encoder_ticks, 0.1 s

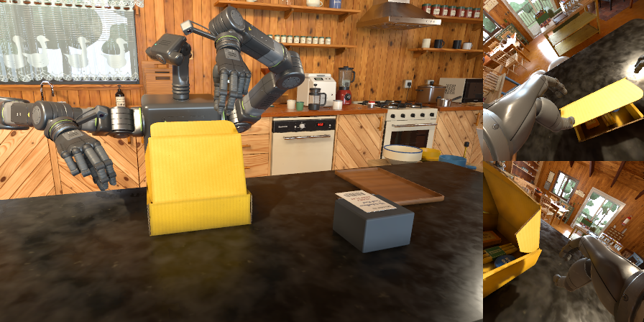R joints 125 66 -107 104 91 -31 24, 597 -240 117, 31 34 -89, 86 31 41, 40, tips 15 19 124, 24 75 125, 6 74 125, -10 40 66, -22 39 60. L joints 136 19 -90 76 93 -84 63, 567 25 270, 0 -15 -99, -100 -1 0, 54, tips 15 -13 124, 24 -81 125, 6 -82 125, -10 -41 66, -21 -39 59. Torso joints 177. Base. Camera 1322 -163 353, -92 29 -27, 30 95 1
3467,2800,831,3230,3085,1691,2318,40,15,19,124,24,75,125,6,74,125,-10,40,66,-22,39,60,3598,2268,1025,2917,3104,1094,2760,54,15,-13,124,24,-81,125,6,-82,125,-10,-41,66,-21,-39,59,177,0,0,2048

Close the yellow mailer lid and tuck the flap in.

3437,2771,861,3165,3184,1684,2095,41,15,19,124,24,75,125,6,75,125,-10,40,66,-21,39,60,3600,2125,1019,2777,3085,1064,2712,54,15,-12,124,24,-81,125,6,-82,125,-10,-41,66,-21,-39,60,177,0,0,2048
